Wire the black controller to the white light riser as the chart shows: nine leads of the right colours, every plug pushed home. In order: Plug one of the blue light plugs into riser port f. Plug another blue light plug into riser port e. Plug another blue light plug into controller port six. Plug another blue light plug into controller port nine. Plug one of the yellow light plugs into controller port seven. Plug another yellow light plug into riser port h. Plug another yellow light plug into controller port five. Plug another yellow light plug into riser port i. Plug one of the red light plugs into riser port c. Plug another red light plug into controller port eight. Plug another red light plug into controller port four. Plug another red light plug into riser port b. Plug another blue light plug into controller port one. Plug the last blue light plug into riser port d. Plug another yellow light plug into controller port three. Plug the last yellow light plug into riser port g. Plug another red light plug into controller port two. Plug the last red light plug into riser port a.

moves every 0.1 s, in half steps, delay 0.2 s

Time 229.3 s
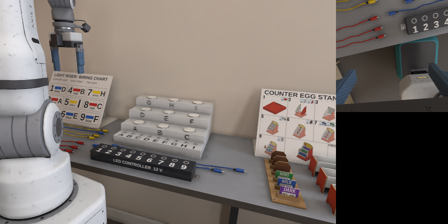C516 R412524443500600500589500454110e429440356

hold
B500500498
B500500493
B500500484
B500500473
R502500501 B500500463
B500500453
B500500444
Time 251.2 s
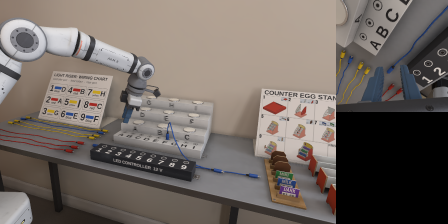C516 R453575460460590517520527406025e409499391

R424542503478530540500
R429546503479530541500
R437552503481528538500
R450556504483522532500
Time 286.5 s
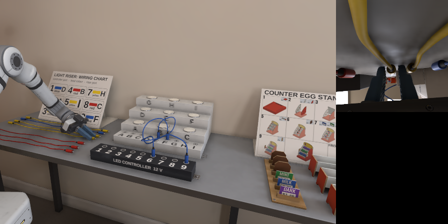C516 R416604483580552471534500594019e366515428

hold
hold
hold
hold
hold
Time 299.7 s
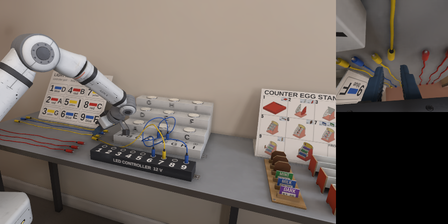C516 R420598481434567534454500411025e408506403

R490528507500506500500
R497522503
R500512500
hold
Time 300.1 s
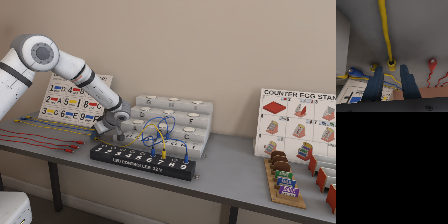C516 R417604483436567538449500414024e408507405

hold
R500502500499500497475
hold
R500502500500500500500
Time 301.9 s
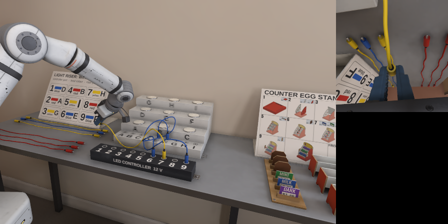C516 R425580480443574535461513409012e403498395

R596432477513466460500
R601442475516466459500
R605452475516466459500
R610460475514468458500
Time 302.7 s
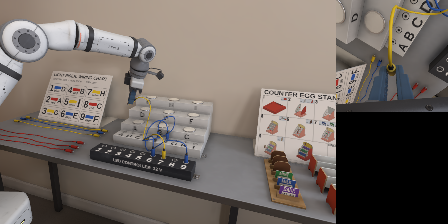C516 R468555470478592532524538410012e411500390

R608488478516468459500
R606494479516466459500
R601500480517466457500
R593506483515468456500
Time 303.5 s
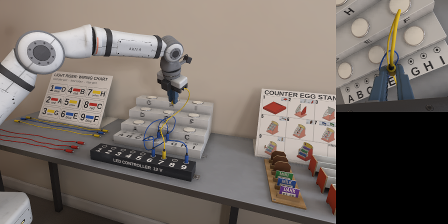C516 R512554461513585550582520446012e424506385

R532562497511476470500
R518584499509484480500
R507598499505492489500
R502596501
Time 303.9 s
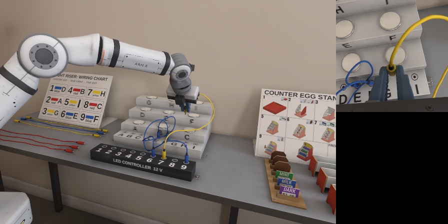C516 R521565459521576562594502465012e426507382

R500584500
R498560499
R498534499
R500514500
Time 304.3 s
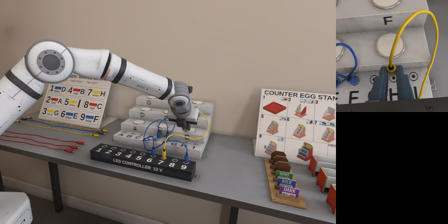C516 R522585459522574563594500467012e430511384

hold
hold
hold
hold
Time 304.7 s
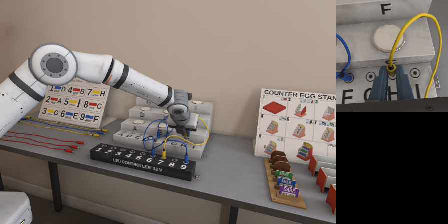C516 R522587459522574563594500467012e430511384

hold
R500510500
R499520502
R501520503
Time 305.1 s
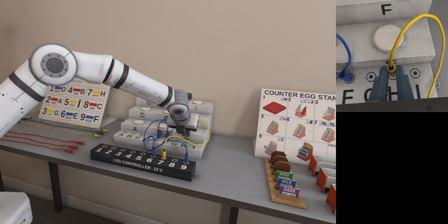C516 R522588459522574563594500467012e430512384

R500514500
R500514500
R500518500
R500524500
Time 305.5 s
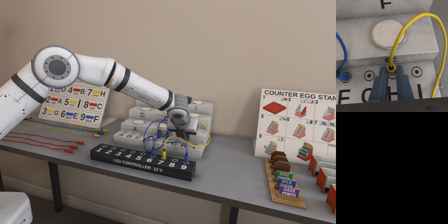C516 R522592459522574563594500467012e431513385

R498532499
R500530500
R500524500
R498506499
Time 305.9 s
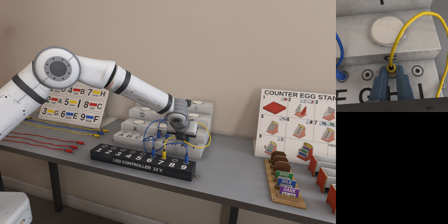C516 R522594459523573564594499467012e432514385

R498498499
R498496499
hold
hold
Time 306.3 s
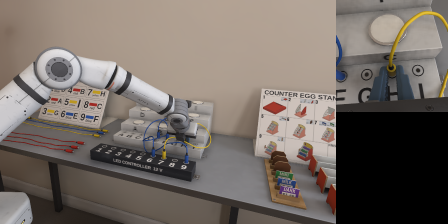C516 R522594459522574563594500467012e432514385

R499496497500500500513
hold
hold
hold
R499498497
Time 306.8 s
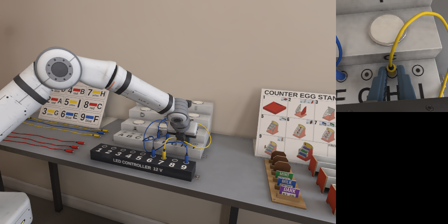C516 R522594459523574563594500467024e432513385

R495490491
R494474484
R493456477
R492432479
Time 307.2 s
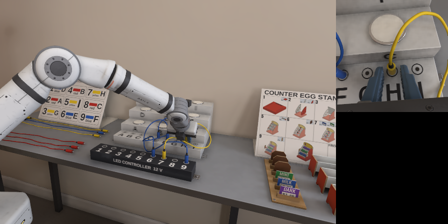C516 R521592458522574563594500467025e431512384

R493408486
R494396493498498499500
R495398498493496497500
R488414501484490493500
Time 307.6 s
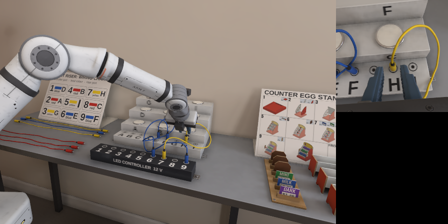C516 R520576454523574563594500467025e425505380

R475434506474484489500
R458456512465478484500
R442470518460474482500
R429482521458474481500
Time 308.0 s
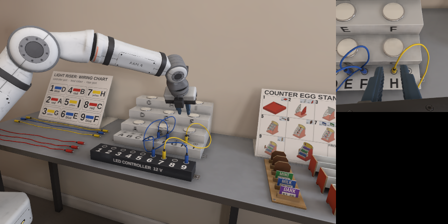C516 R516560455522581554597489476025e420502382

R420492523458474481500
R409500527458474481500
R403504531456474480500
R402510533456474480500
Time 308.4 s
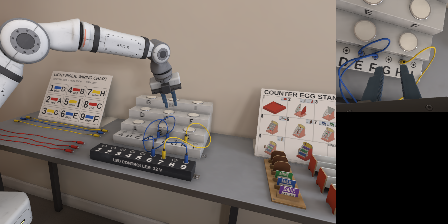C516 R501556460526591531596472502025e409497387

R400514532457474483500
R398516533459474484500
R398518533460474482500
R399522534460476482500
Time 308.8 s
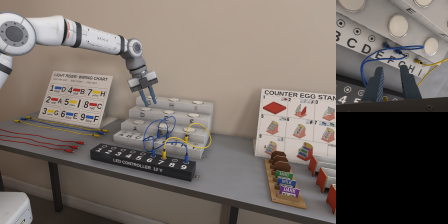C516 R479558467535593507588464531025e397494393

R401526535460476482500
R401530535460476482500
R401532535462476483500
R403538536461476485500
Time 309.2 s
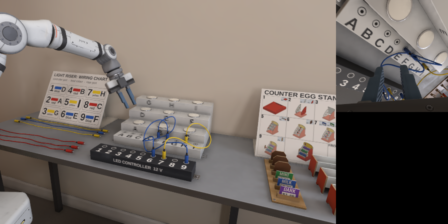C516 R458563474548587488575466557025e387496401

R406542535461476485500
R408546534462476483500
R414550531462476483500
R420560532462476483500
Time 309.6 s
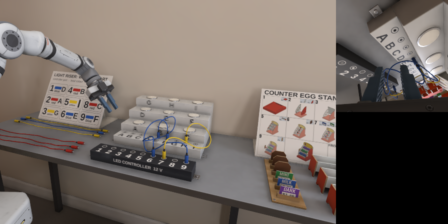C516 R437572482562574474559478578025e378501412

R428566529465478484500
R442568522471482487500
R460568515480488491500
R476558509489494495500
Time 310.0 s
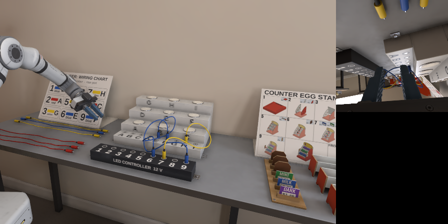C516 R420584489575558468543494590025e369512425

R487540505
R495522502
hold
hold
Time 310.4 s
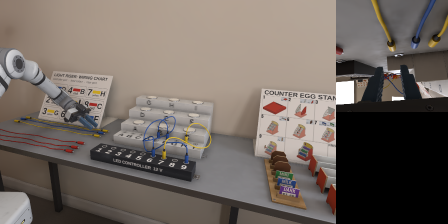C516 R416596491578553467539500592025e367517430

hold
R508510497500496500500
R515522496500494500500
R520530496500492500500
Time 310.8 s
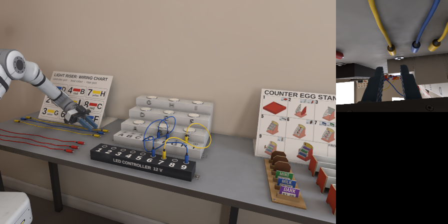C516 R416596491578553467539500592025e367517430

R518534495500494500500
R509530495499496502500
R503522499
R500510500
